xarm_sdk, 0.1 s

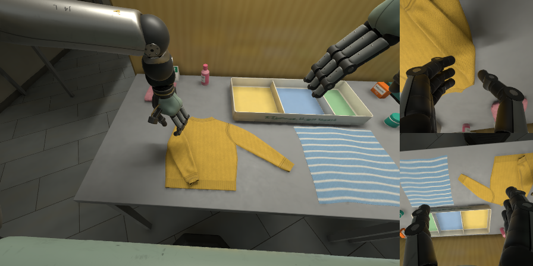R 403 -271 374, 0 0 -100, 0 100 0, 126, tips 0 -75 145, 23 74 147, 0 74 147, -23 74 147. L 511 125 106, 1 0 -100, 34 94 0, 40, tips 0 29 145, 23 -28 147, 0 -28 146, -23 -28 147. Base. Head 3 52. Camera 129 3 559, 61 3 -79, 5 -100 0
right.set_servo_cartesian([402.7, -270.9, 373.5, 180.0, -0.1, 180.0])
right.set_gripper_position(850)
right.move_thumb(0.0, -75.3, 145.1)
right.move_index(23.0, 73.6, 146.7)
right.move_middle(0.0, 73.6, 146.7)
right.move_ring(-23.0, 73.6, 146.7)
left.set_servo_cartesian([510.7, 124.6, 106.0, 179.9, 0.6, 160.4])
left.set_gripper_position(267)
left.move_thumb(0.0, 29.5, 144.7)
left.move_index(23.0, -27.7, 146.7)
left.move_middle(0.0, -27.9, 146.5)
left.move_ring(-23.0, -27.6, 146.5)
base.move(0.0, 0.0, 0.0)
head.move(2.9, 52.0)

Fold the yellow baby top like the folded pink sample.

right.set_servo_cartesian([402.9, -270.9, 373.4, 180.0, 0.0, 180.0])
left.set_servo_cartesian([538.2, 131.2, 99.4, 179.9, 0.8, 167.3])
left.set_gripper_position(270)
left.move_thumb(0.0, 30.0, 144.8)
left.move_index(23.0, -28.1, 146.8)
left.move_middle(0.0, -28.1, 147.1)
left.move_ring(-23.0, -27.7, 146.5)
